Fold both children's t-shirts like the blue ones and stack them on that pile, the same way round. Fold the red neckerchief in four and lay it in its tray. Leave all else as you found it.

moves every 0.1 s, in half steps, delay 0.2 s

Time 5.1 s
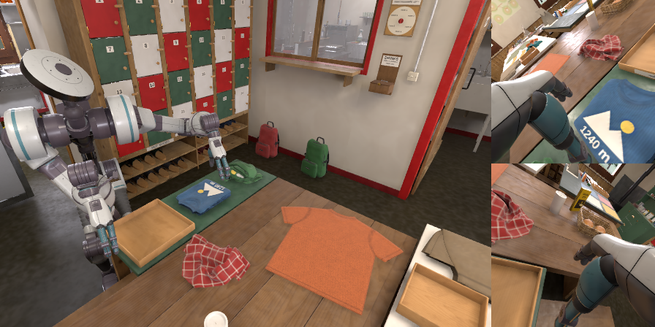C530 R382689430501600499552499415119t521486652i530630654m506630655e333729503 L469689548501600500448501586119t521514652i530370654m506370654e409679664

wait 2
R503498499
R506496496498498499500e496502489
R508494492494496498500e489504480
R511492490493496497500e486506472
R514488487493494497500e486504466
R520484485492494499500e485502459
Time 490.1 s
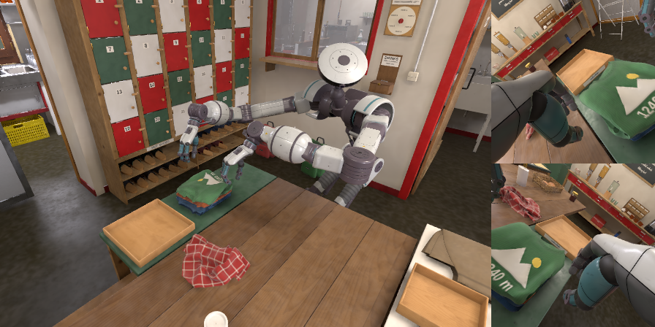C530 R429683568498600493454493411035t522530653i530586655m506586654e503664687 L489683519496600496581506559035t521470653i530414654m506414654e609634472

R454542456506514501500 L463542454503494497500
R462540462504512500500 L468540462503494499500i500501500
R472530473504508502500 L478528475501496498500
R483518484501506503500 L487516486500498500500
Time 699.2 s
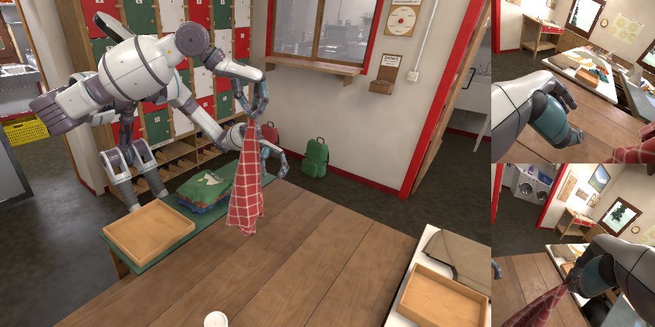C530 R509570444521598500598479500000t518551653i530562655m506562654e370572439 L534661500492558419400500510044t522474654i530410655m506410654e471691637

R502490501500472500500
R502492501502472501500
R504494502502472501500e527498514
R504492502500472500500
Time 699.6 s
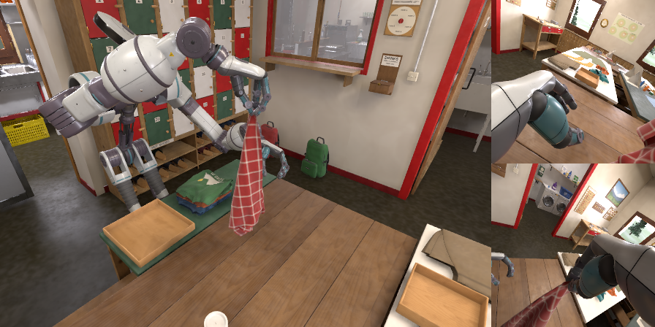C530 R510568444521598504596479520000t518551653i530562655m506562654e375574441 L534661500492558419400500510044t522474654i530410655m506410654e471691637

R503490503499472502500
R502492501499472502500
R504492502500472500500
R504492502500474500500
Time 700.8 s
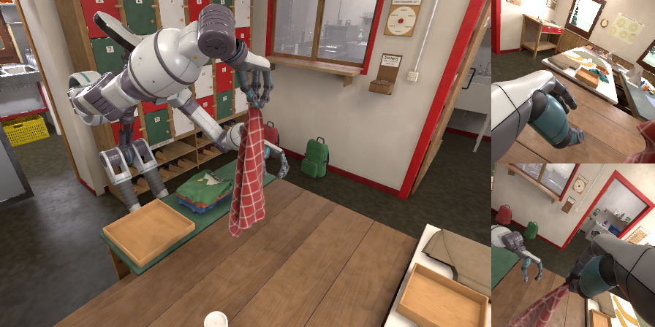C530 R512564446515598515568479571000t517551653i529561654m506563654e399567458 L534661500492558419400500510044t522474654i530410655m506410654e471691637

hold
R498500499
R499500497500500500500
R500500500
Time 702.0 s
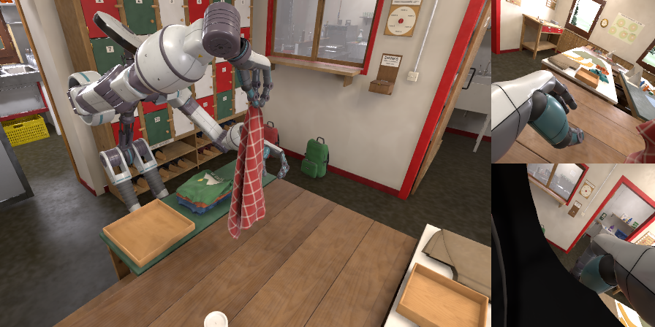C530 R511563446513598515564480575000t517551653i529561654m506563654e405563464 L534661500492557419400500510044t522474654i530410655m506410654e471691637

hold
hold
hold
hold
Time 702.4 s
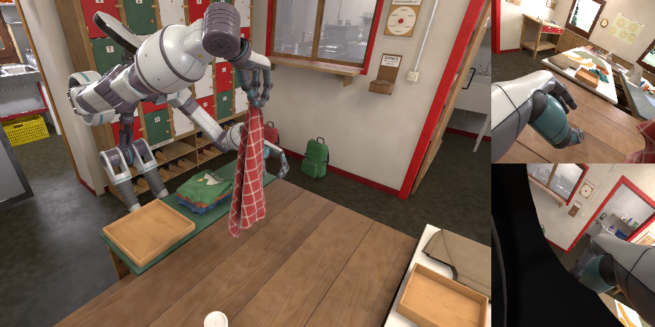C530 R512563446513598515564480575000t517551653i529561654m506563654e405563464 L534661500492557419400500510044t522474654i530410655m506410654e471691637

hold
hold
hold
hold
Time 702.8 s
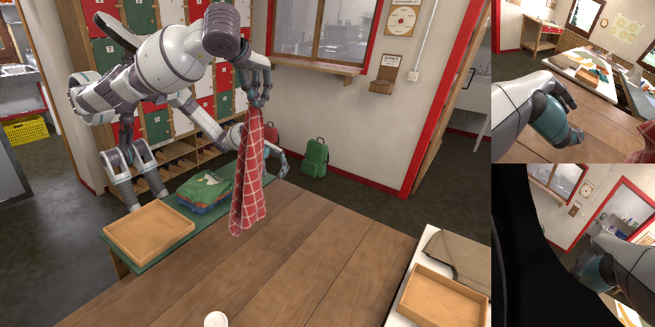C530 R512563446513598515564480575000t517551653i529561654m506563654e405563464 L534661500492557419400500510044t522474654i530410655m506410654e471691637

hold
hold
hold
hold
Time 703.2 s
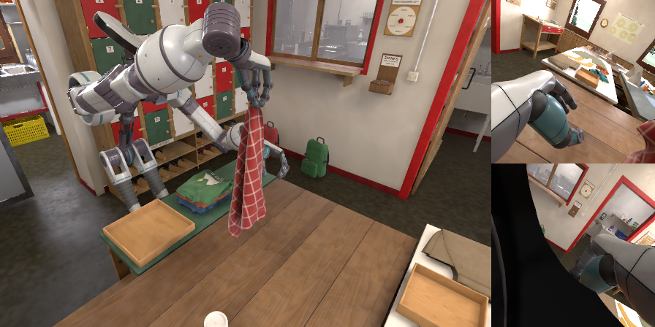C530 R512563446513598515564480575000t517551653i529561654m506563654e405563464 L534661500492557419400500510044t522474654i530410655m506410654e471691637

hold
hold
hold
hold
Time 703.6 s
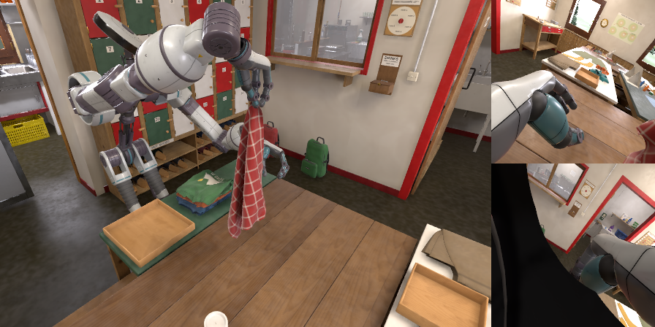C530 R512563446513598515564480575000t517551653i529561654m506563654e405563464 L534661500492557419400500510044t522474654i530410655m506410654e471691637

hold
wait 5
R500500500500502500500 L501500498
R500500500500506500500 L502500496497502501500
R501500498500512500500 L501498494495504502500
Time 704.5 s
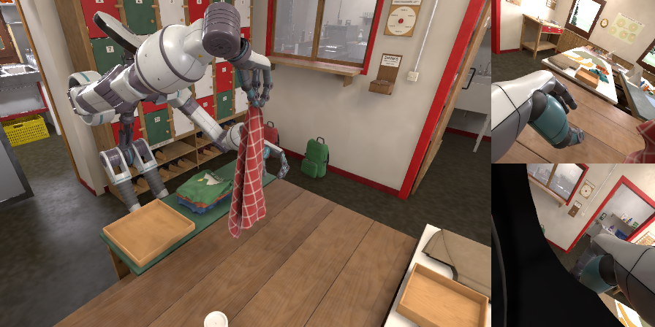C530 R512563446513598515564480575000t517551653i529561654m506563654e405563464 L534661500492557419400500510044t522474654i530410655m506410654e471691637

R499500497500518500500 L502498490493504501500
R498498499500524500500e451522453 L504496486490504502500
R498498499500528500500 L504498486488506502500
R497500501501528498500 L504496486488506502500
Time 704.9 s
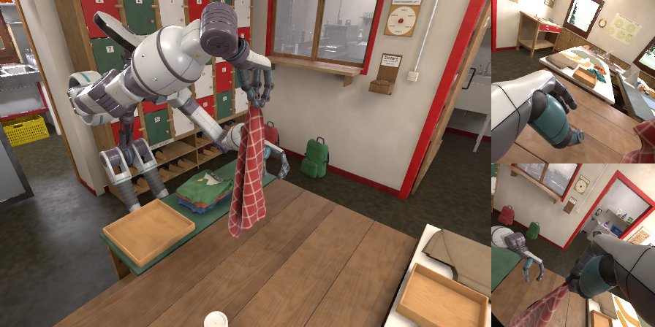C530 R512563446514598514568480570000t517551653i529561654m506563654e400566459 L535661499490555417401499511044t522474654i530410655m506410654e471691637

R498500504501528498500 L504496486488506503500
R499500502501528498500 L504498485489506504500
R500498500501530498500 L504498485489506504500
R500500500501530498500 L504496485488506503500
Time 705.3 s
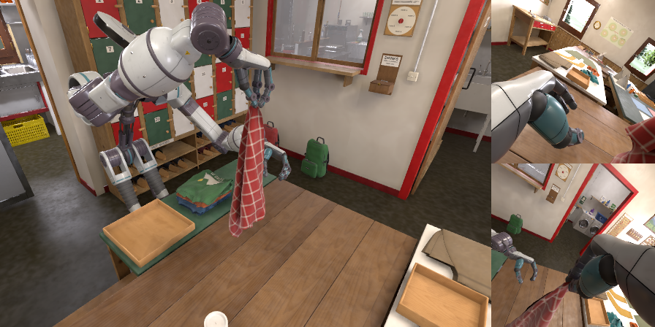C530 R511563446516598511582480554000t517551653i529561654m506563654e390570451 L535659495485548413401499516044t522474654i530410655m506410654e471692636

R500500500501528498500e461500479 L506498487488506502500
R499498502499528497500 L506498487490504502500
R499498502498528499500 L504496486489504504500
R499500502500528500500 L504496485488506503500
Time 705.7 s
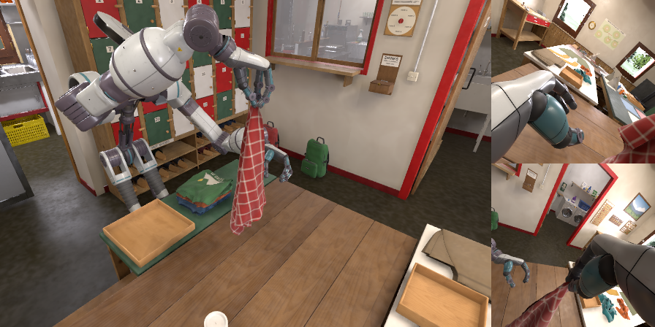C530 R512563446519598508591480535000t518551653i529561655m506562654e383571446 L536659492480541411402498521044t522474654i530410655m506410654e470692635

R500500500500528500500 L504498485488506502500
R500500500500528500500 L504498485488506502500
R500498500501528498500 L504498485489506504500
R499500502499528497500e476482494 L504496485489506504500
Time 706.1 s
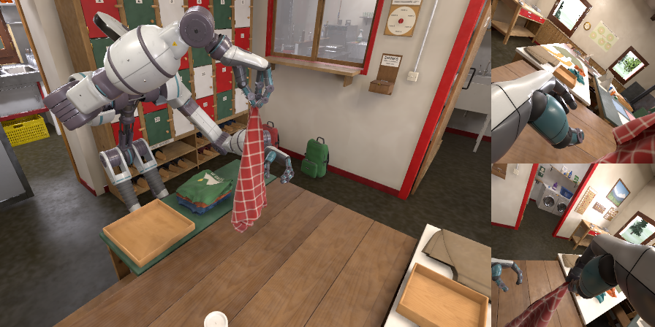C530 R512563446520598503597480516000t518551653i530562655m506562654e377569443 L537658489475533409403498525044t522474654i530410655m506410654e471692633

R499500502498530499500 L504498485488506503500
R499498502500530500500 L504498486488506503500
R501498503500528500500 L504498486489506504500
R502500501500528500500 L504496485490506502500
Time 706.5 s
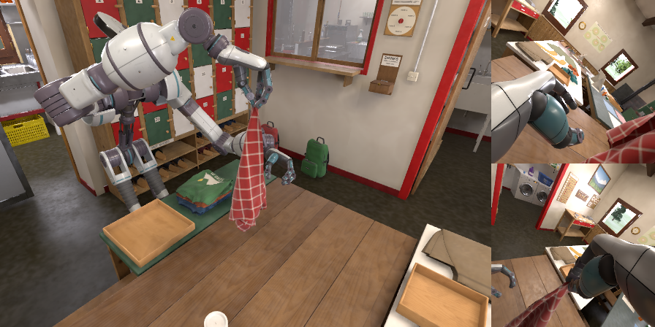C530 R512563446521598499598479495000t518551653i530562655m506562654e373566442 L537657485470525408405498530044t522474654i530410655m506410654e471692632

R502500501498528499500 L505498483490506502500
R500498500498528499500 L504498485488506503500
R499500502500528500500e501474509 L504498485488506503500e507494494
R501500503500530500500 L504498485489504504500e507494494
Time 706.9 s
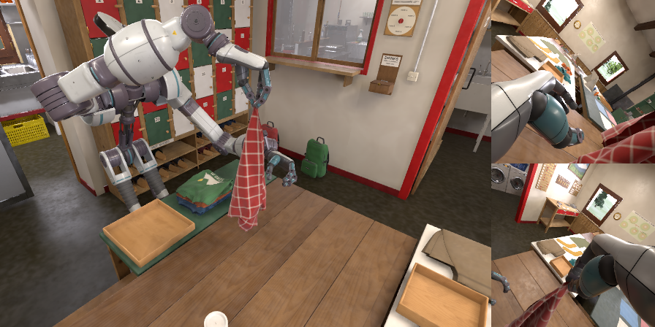C530 R512563446520598496595479477000t518551653i530562655m506562654e372562443 L538656483466518408406498534044t522474654i530410655m506410654e473691630

R501498503499530502500 L504496485490504502500
R501500503499528502500 L504498486488506502500
R500498500498528499500 L504498485488506503500
R500500500498526499500 L504498485489506504500
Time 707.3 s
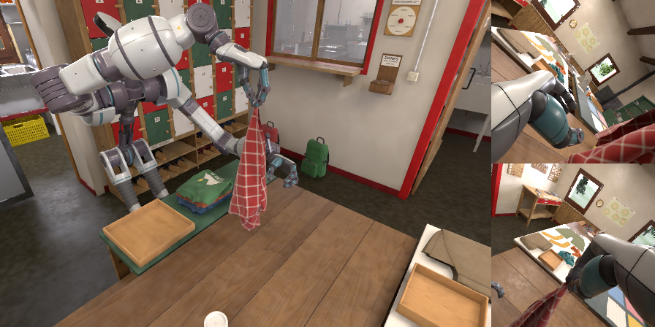C530 R512563446519598492588479458000t519551653i530562655m506562654e372558445 L539655479462510408407498538044t522474654i530410655m506410654e474690628

R500500500499522502500 L503498488492504503500
R502498501499516502500 L503498493495502502500
R501500503500510500500 L500500496
L501500498498500499500
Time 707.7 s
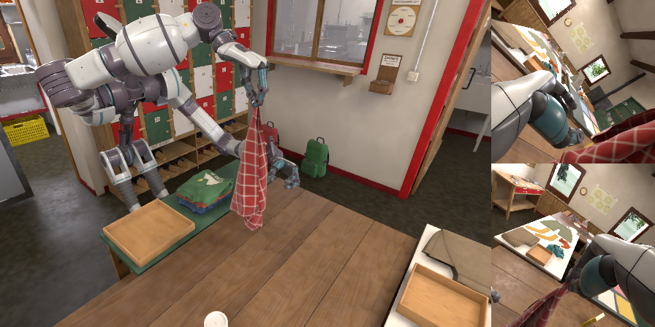C530 R512563446517598488577479440000t519551653i530562655m506562654e375554448 L540654476458501409409500542044t522474654i530410655m506410654e474690624

R498500499 L501500498
hold
hold
hold
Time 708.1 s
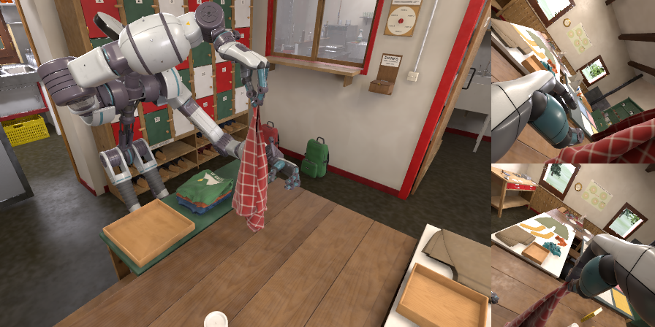C530 R512563446516598487575479437000t519551653i530562655m506562654e376554448 L540654475457500410410500543044t522474654i530410655m506410654e474690623

hold
hold
hold
hold
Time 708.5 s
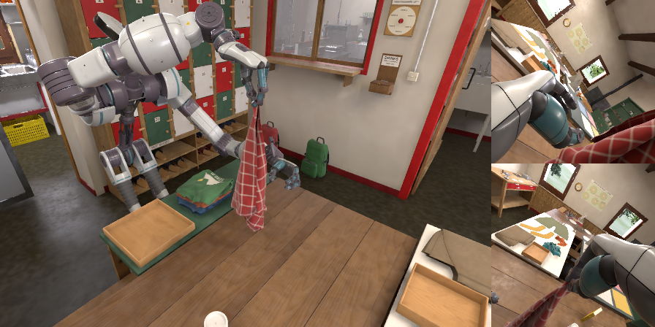C530 R512563446516598487575479437000t519551653i530562655m506562654e376554448 L540654475457500410410500543044t522474654i530410655m506410654e474690623

hold
hold
hold
hold
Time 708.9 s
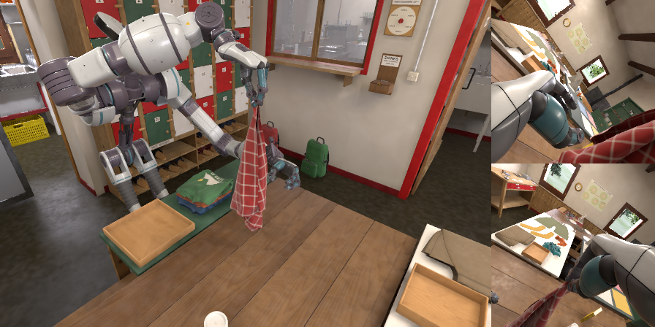C530 R512563446516598487575479437000t519551653i530562655m506562654e376554448 L540654475457500410410500543044t522474654i530410655m506410654e474690623

hold
hold
hold
hold
hold
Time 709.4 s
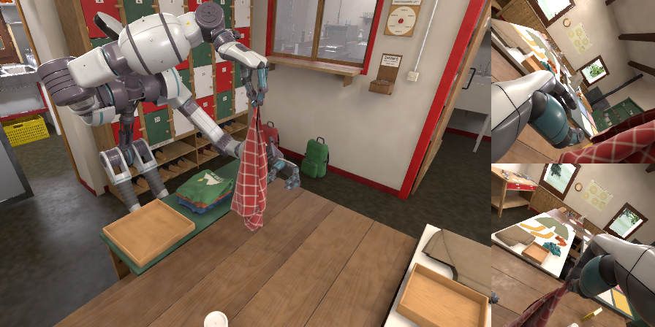C530 R512563446516598487575479437000t519551653i530562655m506562654e376554448 L540654475457500410410500543044t522474654i530410655m506410654e474690623

hold
hold
hold
hold
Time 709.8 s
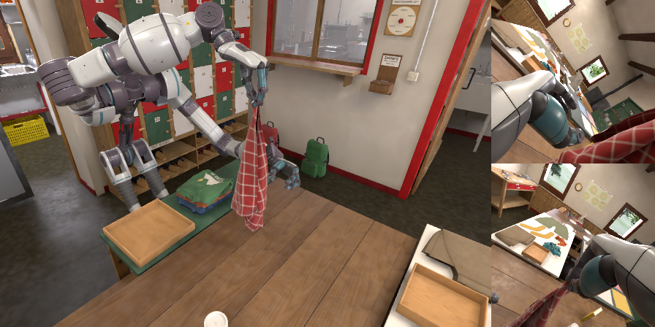C530 R512563446516598487575479437000t519551653i530562655m506562654e376554448 L540654475457500410410500543044t522474654i530410655m506410654e474690623

hold
hold
hold
hold
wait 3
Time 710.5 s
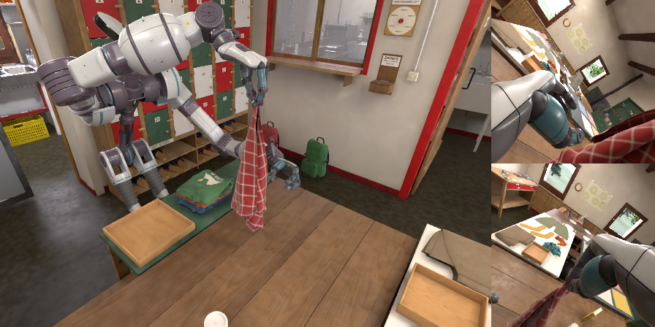C530 R512563446516598487575479437000t519551653i530562655m506562654e376554448 L540654475457500410410500543044t522474654i530410655m506410654e474690623

hold
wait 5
L497500497t500495500i500503500m500503500
L495500491t500493500i500505500m500505500
L491498481i500505500m500505500
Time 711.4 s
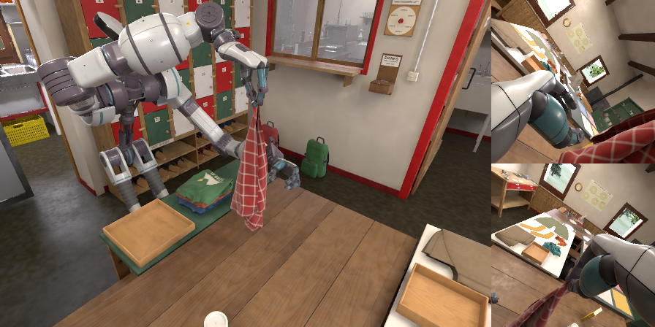C530 R512563446516598487575479437000t519551653i530562655m506562654e376554448 L540654475457500410410500543044t522474654i530410655m506410654e474690623

L488498471t500494500i500505500m500505500
L483500464500502500500t500499500i500501500m500501500
L481500459t500494498i500504499m500502499
L481500459t500499500i500502500m500502500
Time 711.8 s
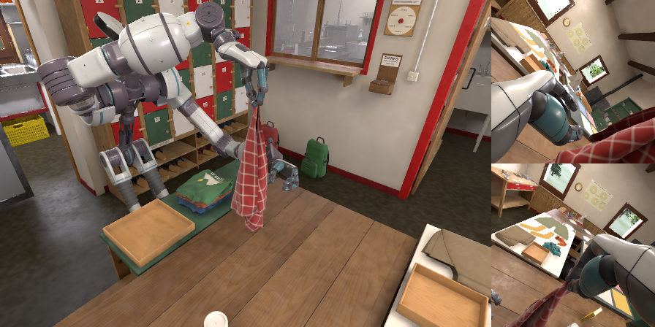C530 R512563446516598487575479437000t519551653i530562655m506562654e376554448 L538654472457500410410500543032t522467654i530416655m506416654e473690620

L482500460t500495499i500503500m500502500
L480500461t500492498i500505499m500503499
L478498460t500501500i500499500m500499500
L478498460i500499501m500500501
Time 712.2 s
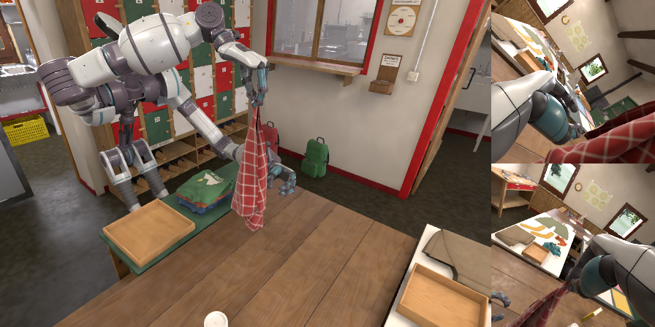C530 R512563446516598487575479437000t519551653i530562655m506562654e376554448 L535654464456500410410500544026t522464653i530419654m506418654e473690614

L478500460m500500501
L480500461e497498472
L478500460e495496472
L480500465
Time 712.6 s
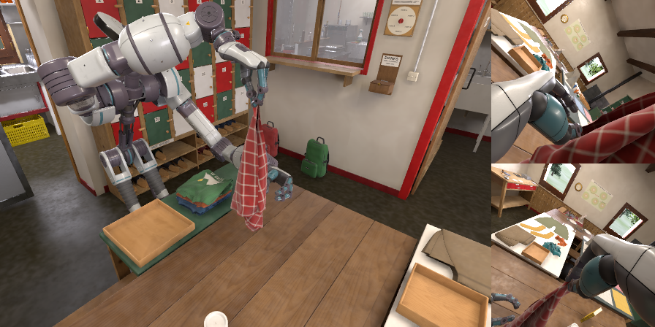C530 R512563446516598487575479437000t519551653i530562655m506562654e376554448 L530654455456500410410500544025t522464653i530419655m506418655e471690607

L482500471
L487502479501500503500
L492500488
L498500495500500500500
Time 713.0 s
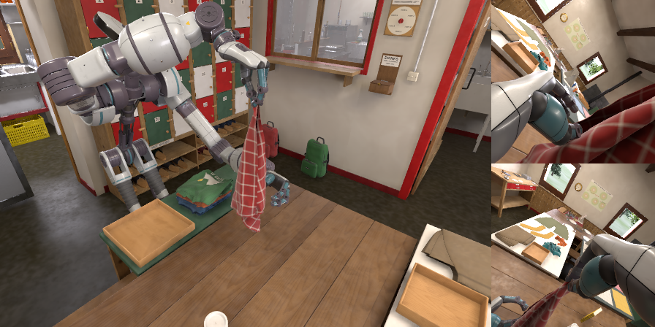C530 R512563446516598487575479437000t519551653i530562655m506562654e376554448 L526654447456500410410500544026t522465653i530419655m506419655e470689602

hold
L500500500
hold
hold
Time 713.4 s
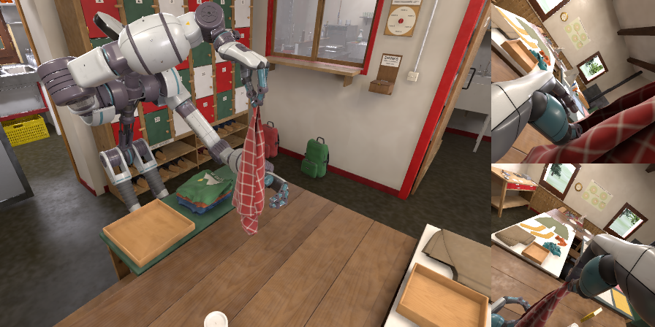C530 R512563446516598487575479437000t519551653i530562655m506562654e376554448 L525654445456500410410500544026t522465653i530419655m506419655e469689600

hold
hold
hold
hold
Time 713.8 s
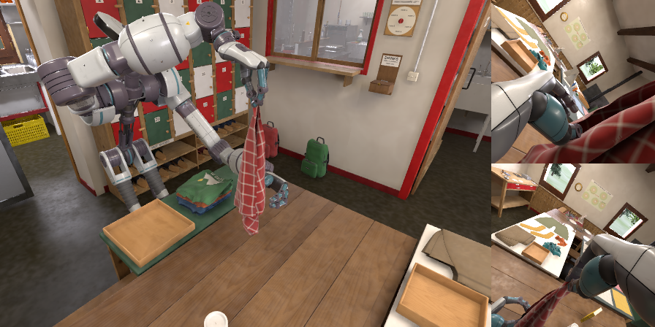C530 R512563446516598487575479437000t519551653i530562655m506562654e376554448 L525654445456500410410500544026t522465653i530419655m506419655e469690600

hold
hold
hold
hold
